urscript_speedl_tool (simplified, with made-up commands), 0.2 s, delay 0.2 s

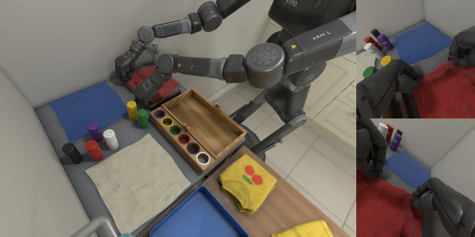R -196 579 673, -10 98 -15, -75 -17 -64, 0, tips 17 40 124, 23 51 126, 8 50 126, -13 47 122, -27 49 109. L -105 578 569, -9 94 34, 80 -14 58, 0, tips 17 -45 123, 22 -57 126, 4 -51 124, -12 -48 122, -28 -50 109. Base. Camera 608, 6 78 62, 100 -8 0

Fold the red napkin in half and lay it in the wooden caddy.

right: speedl(in_tool([0.000, 0.000, 0.000, 0.00, 0.00, 0.00]), a=5)
right: rq_move(255)
right: set_thumb([0.000, 0.000, 0.000])
right: set_index([0.000, 0.000, 0.000])
right: set_middle([0.000, 0.000, 0.000])
right: set_ring([0.000, 0.000, 0.000])
right: set_little([0.000, 0.000, 0.000])
left: speedl(in_tool([0.000, 0.000, 0.000, 0.00, 0.00, 0.00]), a=5)
left: rq_move(255)
left: set_thumb([0.000, 0.000, 0.000])
left: set_index([0.000, 0.000, 0.000])
left: set_middle([0.000, 0.000, 0.000])
left: set_ring([0.000, 0.000, 0.000])
left: set_little([0.000, 0.000, 0.000])
set_base([0.000, 0.000, 0.00])
